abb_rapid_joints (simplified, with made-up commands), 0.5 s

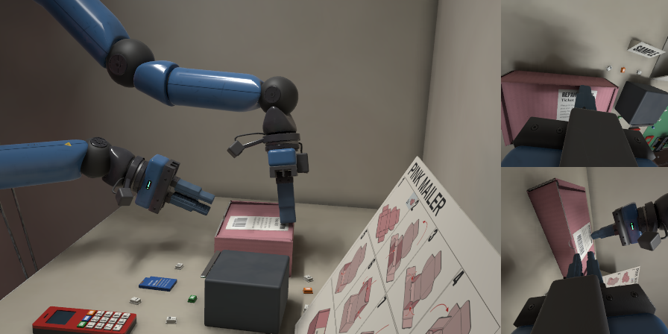R joints -44 -6 95 -64 -48 -17, 515 -5 899, 94 -3 -35, 35 -1 94, 13. L joints -17 42 46 13 -77 14, 670 -13 884, 12 -26 -96, -4 -97 26, 0. Torso joints 724. Base. Camera 663 -1057 1233, -6 97 -24, 100 7 3
T_ROB_R: MoveAbsJ [-43.9,-6.4,94.7,-64.0,-48.3,-16.6], v10, fine, tool0;
T_ROB_R: g_MoveTo 13.3;
T_ROB_L: MoveAbsJ [-16.9,42.2,46.2,12.7,-77.2,13.9], v10, fine, tool0;
T_ROB_L: g_MoveTo 0.0;
Set_torso [724.0];
Set_base [0.0,0.0,0.0];

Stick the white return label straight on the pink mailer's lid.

T_ROB_R: MoveAbsJ [-45.2,-7.5,96.3,-64.1,-49.7,-16.3], v30, fine, tool0;
T_ROB_L: MoveAbsJ [-18.0,33.4,59.8,12.3,-81.8,16.2], v150, fine, tool0;
